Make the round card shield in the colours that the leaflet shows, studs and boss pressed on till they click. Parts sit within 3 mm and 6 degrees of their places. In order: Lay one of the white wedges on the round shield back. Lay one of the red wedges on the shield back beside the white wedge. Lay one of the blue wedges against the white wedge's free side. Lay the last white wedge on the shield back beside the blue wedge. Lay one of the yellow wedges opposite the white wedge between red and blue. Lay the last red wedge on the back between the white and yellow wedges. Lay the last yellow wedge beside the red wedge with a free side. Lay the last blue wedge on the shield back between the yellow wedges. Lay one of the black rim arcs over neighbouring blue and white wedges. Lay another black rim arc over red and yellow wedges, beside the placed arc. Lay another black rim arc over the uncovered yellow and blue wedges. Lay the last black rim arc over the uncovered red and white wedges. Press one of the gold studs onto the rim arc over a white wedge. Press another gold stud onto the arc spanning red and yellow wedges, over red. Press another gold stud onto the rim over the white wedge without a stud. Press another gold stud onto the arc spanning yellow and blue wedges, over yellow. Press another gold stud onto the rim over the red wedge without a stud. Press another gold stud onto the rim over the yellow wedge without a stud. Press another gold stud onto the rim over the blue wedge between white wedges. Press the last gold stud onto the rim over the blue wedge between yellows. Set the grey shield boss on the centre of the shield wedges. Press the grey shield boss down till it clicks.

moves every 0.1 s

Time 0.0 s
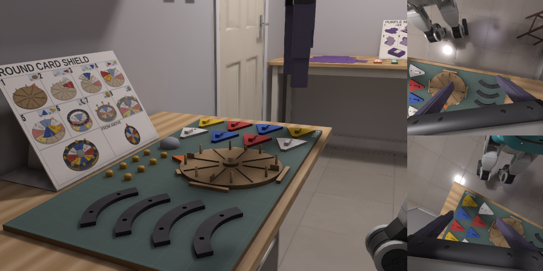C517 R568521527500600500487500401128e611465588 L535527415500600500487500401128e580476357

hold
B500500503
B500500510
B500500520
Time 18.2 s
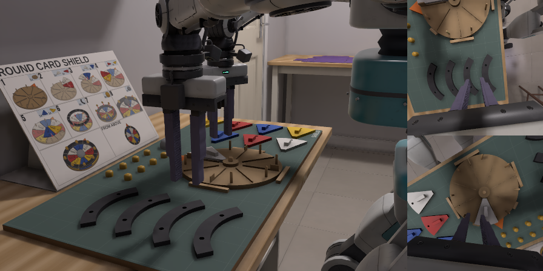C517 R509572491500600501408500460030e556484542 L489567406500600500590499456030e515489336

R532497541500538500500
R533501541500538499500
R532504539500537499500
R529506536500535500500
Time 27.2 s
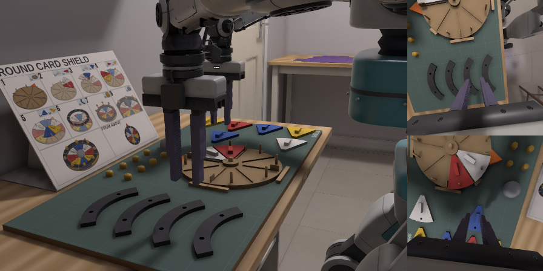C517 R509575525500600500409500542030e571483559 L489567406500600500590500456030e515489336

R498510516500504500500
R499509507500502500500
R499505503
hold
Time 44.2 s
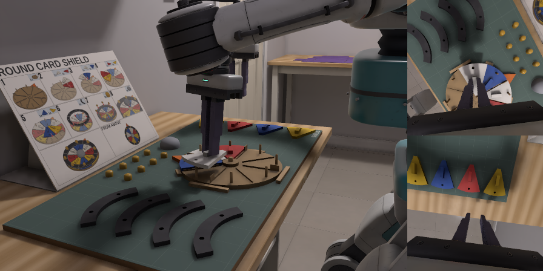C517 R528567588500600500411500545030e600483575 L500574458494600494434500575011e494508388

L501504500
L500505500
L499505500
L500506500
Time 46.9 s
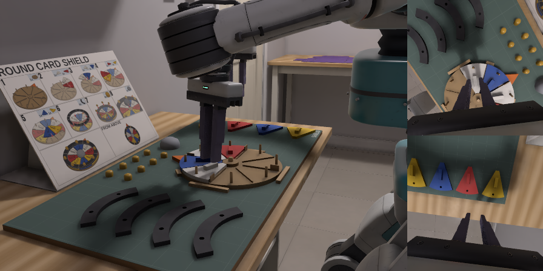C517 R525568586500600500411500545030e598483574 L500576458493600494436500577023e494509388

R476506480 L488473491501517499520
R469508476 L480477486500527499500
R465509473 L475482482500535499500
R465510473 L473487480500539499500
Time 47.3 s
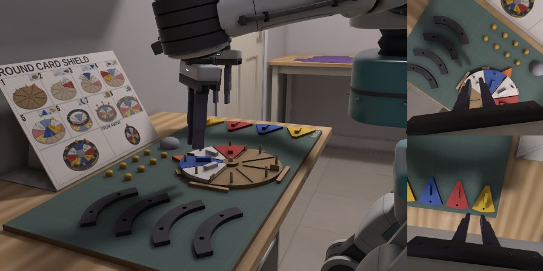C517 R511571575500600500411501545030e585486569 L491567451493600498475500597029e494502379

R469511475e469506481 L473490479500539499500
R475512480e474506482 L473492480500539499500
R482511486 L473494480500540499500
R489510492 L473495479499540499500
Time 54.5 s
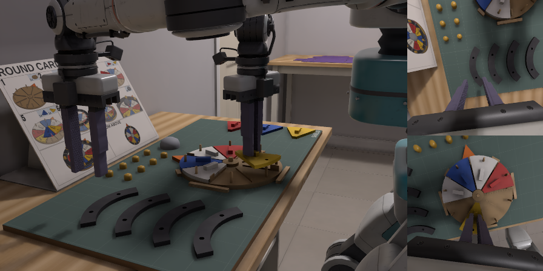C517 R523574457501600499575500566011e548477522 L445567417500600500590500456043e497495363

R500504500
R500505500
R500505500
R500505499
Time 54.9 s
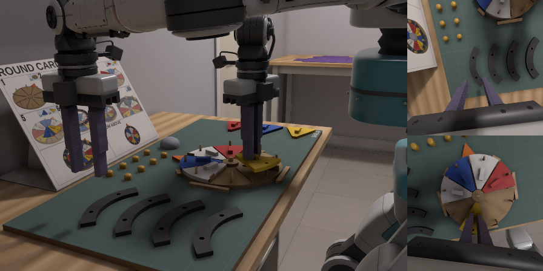C517 R523576457501600499575500566011e547478521 L445567417500600500590500456043e497495363

R500506499
R500506500
R500506501
R500506500
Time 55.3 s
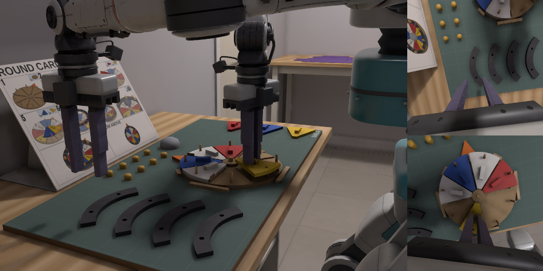C517 R523579457501600499575500566011e547479521 L445567417500600500590500456043e497495363

R500505500
R500505500
R500505500
R500506500
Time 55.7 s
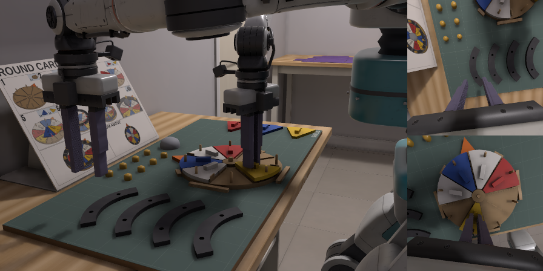C517 R523581457501600499575500566011e547481520 L445567417500600500590500456043e497495363

R500505500
hold
hold
R500501500500500500512
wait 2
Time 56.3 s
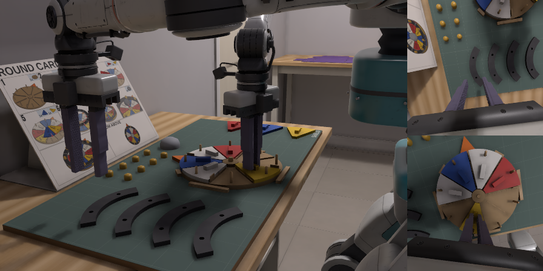C517 R523582457501600499575500566013e547482520 L445567417500600500590500456043e497495363

hold
R500500500
hold
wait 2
R500490500
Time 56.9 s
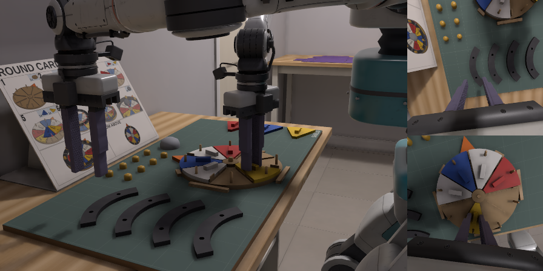C517 R523582457501600499575500566023e547482520 L445567417500600500590500456043e497495363

R500480502500501500507
R500480513500505500500
R499485527501509500500
R498490541500514500500
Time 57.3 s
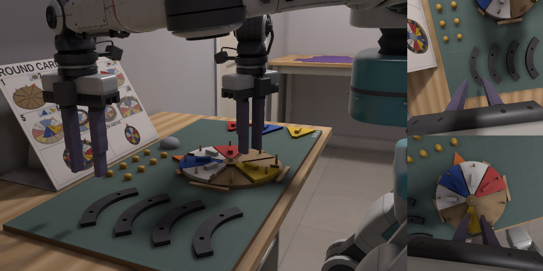C517 R523574465500600500581500559030e549476526 L445567417500600500590500456043e497495363

R499493550500517500500
R499495555500518500500
R499497555500519499500
R498499555501519499500
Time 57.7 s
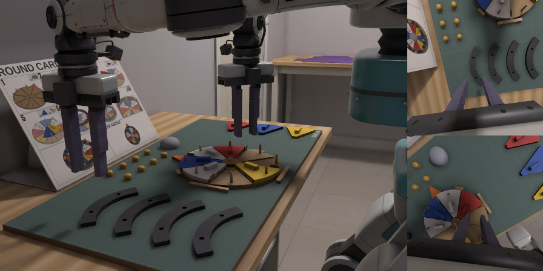C517 R523572489500600499594500533030e559473544 L445567417500600500590500456043e497495363

R499499555501519500500e525494530
R499500554501519500500e527494529
R498500554500518500500e527498527
R498501555500518500500
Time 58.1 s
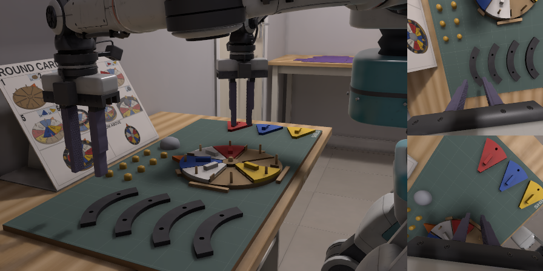C517 R523572513500600499600500505030e571471558 L445567417500600500590500456043e497495363

R498502556501519500500
R499503555501519499500
R499504554501518499500
R499505552501518500500
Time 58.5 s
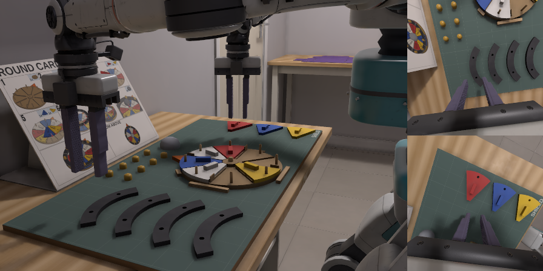C517 R523573537500600499597500477030e583473566 L445567417500600500590500456043e497495363

R498506549501517500500
R499507542500514500500
R499508533500511500500
R499507521501507500500
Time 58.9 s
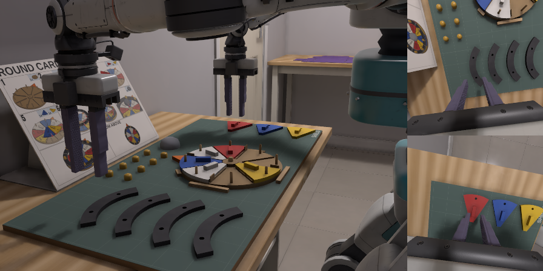C517 R523576554500600499591499458030e588477570 L445567417500600500590500456043e497495363

R499507511501504500500
R499504505
hold
hold
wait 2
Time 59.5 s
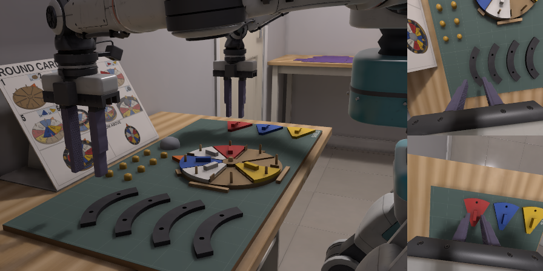C517 R523578556500600500590500456030e589478570 L445567417500600500590500456043e497495363

R500506499
R499512499
R499513499
R500511500
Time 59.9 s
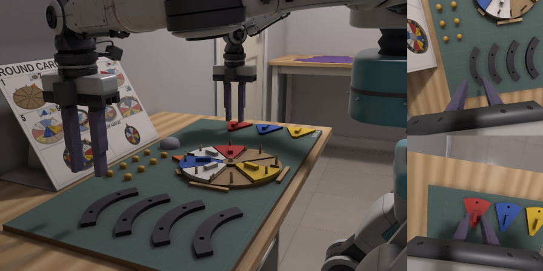C517 R522581556500600500590499456030e587480570 L445567417500600500590500456043e497495363

R500508501
R500507500e503509502
hold
hold
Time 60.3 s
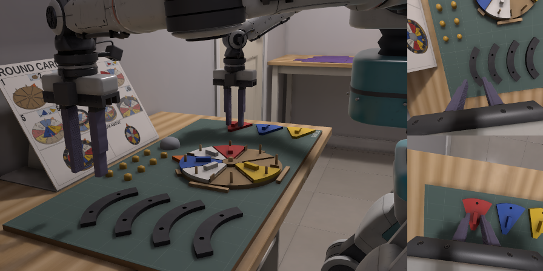C517 R522585556500600500590500456030e587483570 L445567417500600500590500456043e497495363

hold
R500500500500500500479
hold
hold
hold
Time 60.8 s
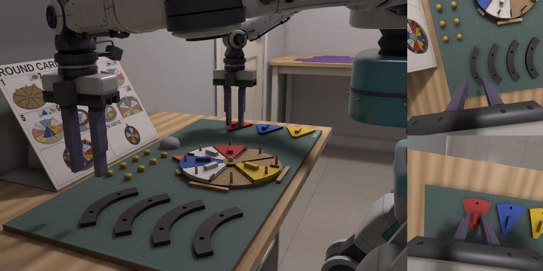C517 R522585556500600500590500456022e587483570 L445567417500600500590500456043e497495363

hold
hold
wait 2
R500485500
R500472499500499500500
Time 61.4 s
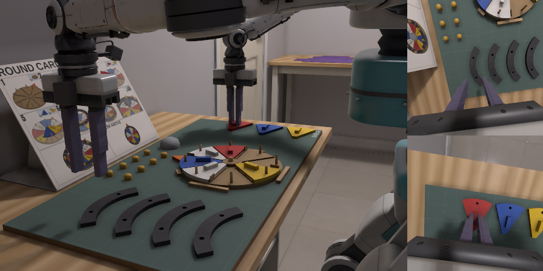C517 R522582556500600500590500456011e588482570 L445567417500600500590500456043e497495363

R499474494500493500500
R499483486500486500500
R497487475500476500500
R497490465500466500500
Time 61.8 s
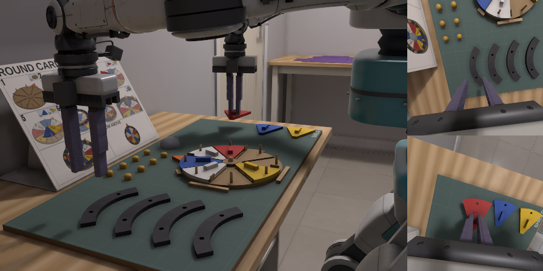C517 R522573549500600500597500476011e588477570 L445567417500600500590500456043e497495363

R497492461500462500500
R497494462500462500500e484494490
R497495462500462500500
R497496461500462500500
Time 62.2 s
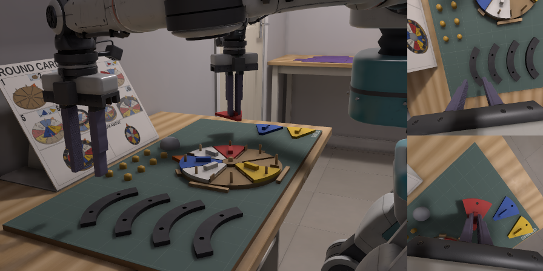C517 R520570533500600500594500534011e581475566 L445567417500600500590500456043e497495363

R497498461499462500500
R497498462499462500500
R497498461500462500500
R497498461500462500500
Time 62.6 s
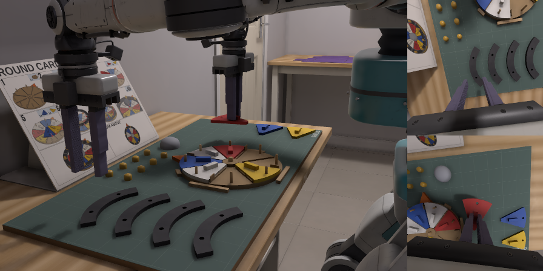C517 R518569518500600500565500576011e573476560 L445567417500600500590500456043e497495363

R496499461499462500500e479499480
R496500462500463500500
R496499462500463500500
R497500462499462500500
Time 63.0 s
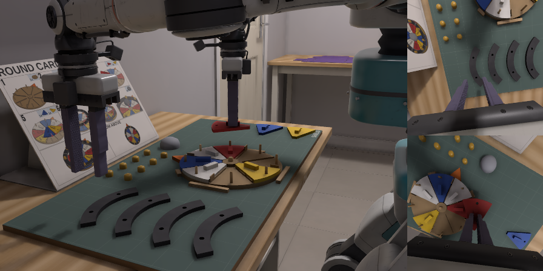C517 R516569498500600500506500600011e563476551 L445567417500600500590500456043e497495363

R497500462499462500500
R497501462500462500500
R497501461500462501500
R497502462500462501500
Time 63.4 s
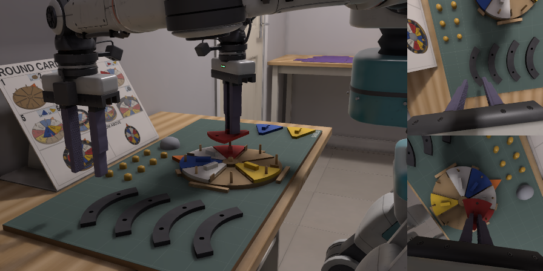C517 R514569481500600500450500587011e555479540 L445567417500600500590500456043e497495363

R497502462499462500500
R496503462499462500500
R496504463500463500500
R497505465500465501500
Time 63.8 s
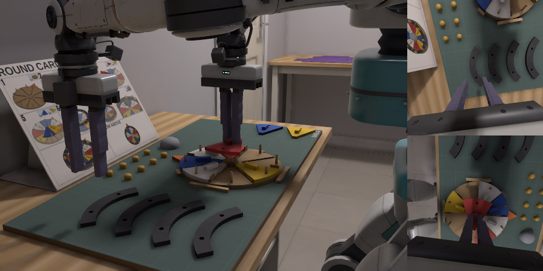C517 R513571465500600500411500545011e549482527 L445567417500600500590500456043e497495363

R498505470500471501500
R498506477499477500500
R498506484499484500500
R499506490500490501500
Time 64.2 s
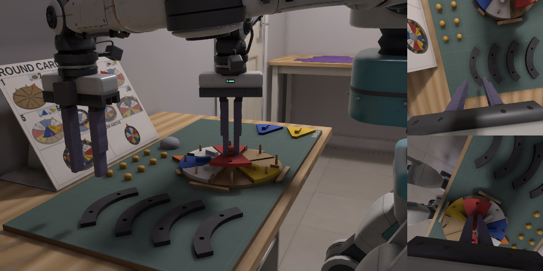C517 R512573454500600500401500510011e546485518 L445567417500600500590500456043e497495363

R500504496
R500502499500499500500
hold
hold
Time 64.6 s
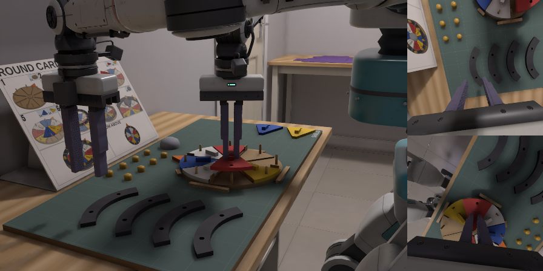C517 R512574453500600500400500506011e546486516 L445567417500600500590500456043e497495363

hold
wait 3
R500502501
R500504501
R500505500
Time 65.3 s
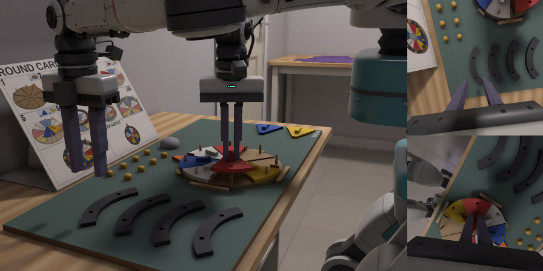C517 R512575453500600500400500506011e546487517 L445567417500600500590500456043e497495363

R500505500
R500506500
R500506500
R500505500
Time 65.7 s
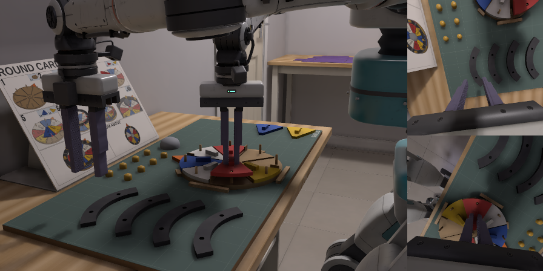C517 R512578453500600500400500506011e546488516 L445567417500600500590500456043e497495363

R500505500
R500506500
R500506500
R500505500
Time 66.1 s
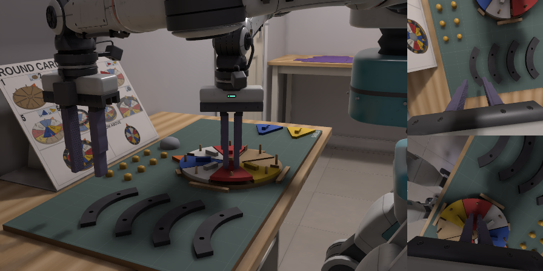C517 R511580453500600500400500506011e546489516 L445567417500600500590500456043e497495363

R500505500
R500506500
R500505500
hold
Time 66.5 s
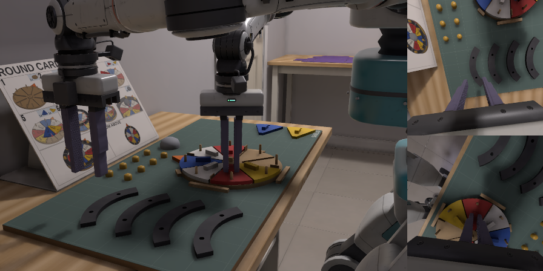C517 R512582453500600500400500506011e545491516 L445567417500600500590500456043e497495363

R500501499500500500497
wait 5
R500500500
hold
hold
hold
R500500500500500500512
hold
hold
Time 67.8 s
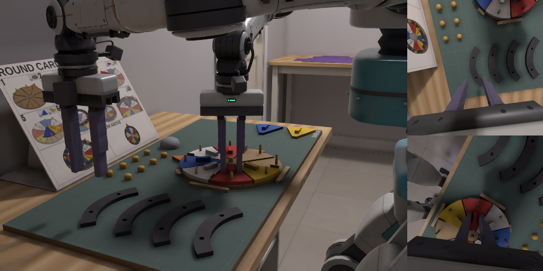C517 R512582453500600500400500506023e545491516 L445567417500600500590500456043e497495363

hold
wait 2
R500490500
R501480501500501500507
R507480510500502500500
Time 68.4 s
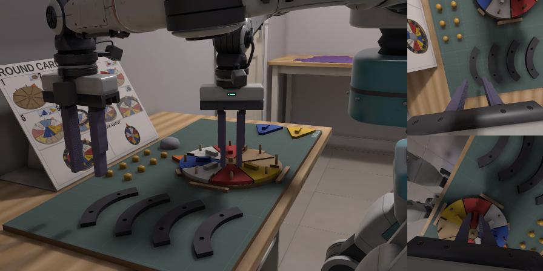C517 R512578453499600500400499507023e546488517 L445567417500600500590500456043e497495363

R514485521500503500500
R521489534500504500500
R528493542500506499500
R530496545500506499500
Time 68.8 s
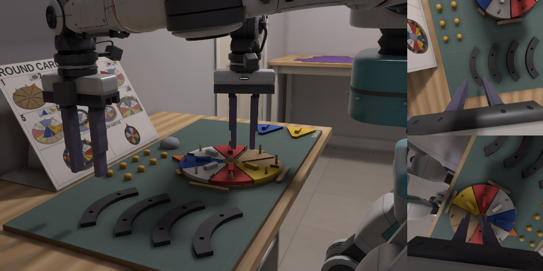C517 R521573467499600500401499513030e551482532 L445567417500600500590500456043e497495363

R531497545500506499500
R531498546500506499500
R531500546501507499500
R530501546501507499500e534492539
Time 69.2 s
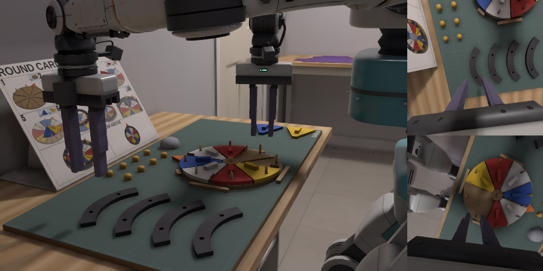C517 R535572486499600500403499523030e563479551 L445567417500600500590500456043e497495363

R531501546500506499500
R531501546500506499500
R531502546501506499500
R530503545501506499500
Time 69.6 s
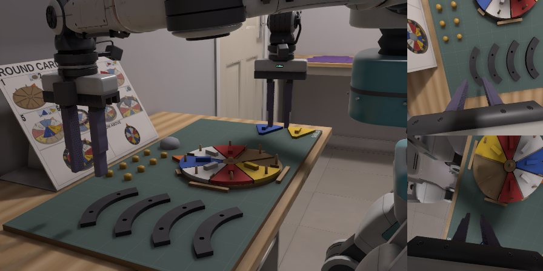C517 R549572506499600499405500532030e584478568 L445567417500600500590500456043e497495363

R530504545501506499500e554499526
R529505544501506499500
R527506541500506499500
R523507534500505500500
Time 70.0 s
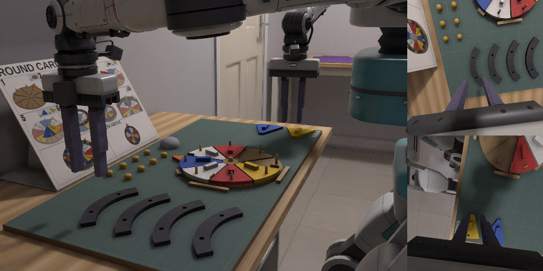C517 R562574525500600499408500540030e609480577 L445567417500600500590500456043e497495363

R518508526501504500500e539514505
R512508517e524513502
R506507511501501499500
R502504505
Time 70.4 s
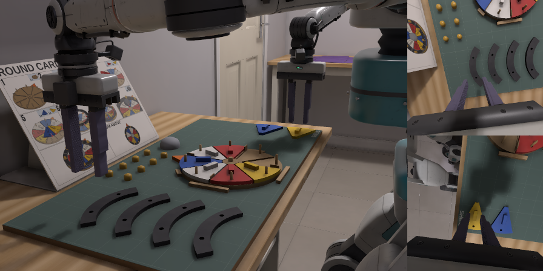C517 R568578533500600500410500544030e622484578 L445567417500600500590500456043e497495363

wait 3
R500500500
hold
hold
R500506500
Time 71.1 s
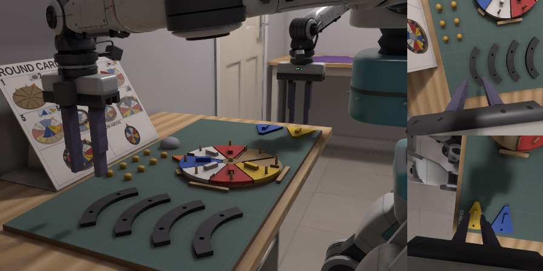C517 R568578533500600500410500544030e622484578 L445567417500600500590500456043e497495363

R500511500
R500513500
R499511501
R499509500
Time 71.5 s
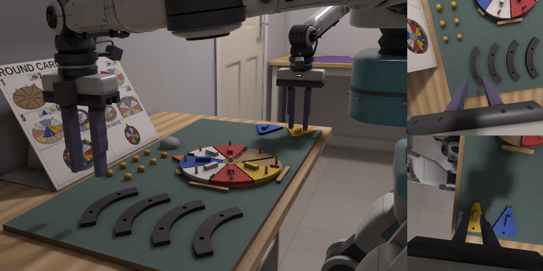C517 R568583534500600500410500544030e620486578 L445567417500600500590500456043e497495363

R500506500
hold
R500501500
R500500500500501500479
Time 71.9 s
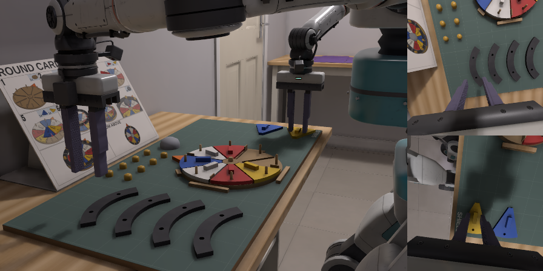C517 R568585534500600500410500544030e620487578 L445567417500600500590500456043e497495363

R500500500
hold
hold
hold
